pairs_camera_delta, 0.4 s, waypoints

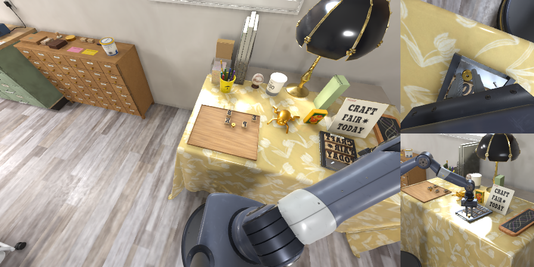R 749 163 737, 1 56 83, -94 28 -18, 23. Base. Camera 751, 0 -56 -83

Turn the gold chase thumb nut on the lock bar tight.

position x=+0 y=+0 z=+0 rotation rx=+0.0 ry=-0.2 rz=-0.4 grip=+10 | base forward=+0 left=+0 turn_left=+0.0
